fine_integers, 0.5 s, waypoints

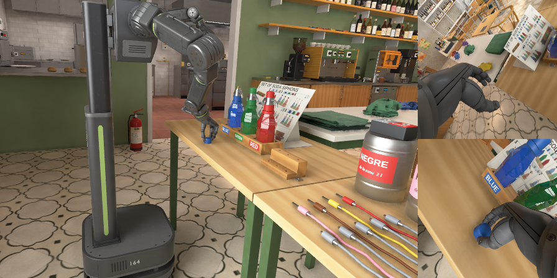R 343 -210 772, 0 0 -100, 94 34 0, 28, tips 13 18 104, 20 59 105, 6 59 105, -8 34 54, -18 33 49. L 544 300 1204, 0 -1 -100, -90 44 0, 44, tips 13 -11 104, 20 -68 106, 6 -67 105, -9 -34 56, -18 -33 50. Base. Camera -160 -1330 1123, 40 88 -28, 92 -40 5
34320,-20967,77236,18088,25679,-31,2805,1273,1815,10423,1965,5868,10547,553,5892,10506,-824,3394,5382,-1770,3261,4877,54358,29969,120394,16566,-26650,83,4426,1291,-1065,10433,2034,-6755,10554,553,-6746,10533,-872,-3358,5553,-1817,-3279,4981,0,0,0

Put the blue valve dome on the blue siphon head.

35246,-20512,84413,17980,25783,-220,1305,1372,2902,10250,1902,5322,10436,499,5178,10320,-816,3385,5013,-1718,3263,4509,54285,30015,120418,16560,-26559,142,4428,1336,-1034,10428,2030,-6799,10555,550,-6752,10530,-877,-3350,5543,-1774,-3287,4914,-22,8,-2
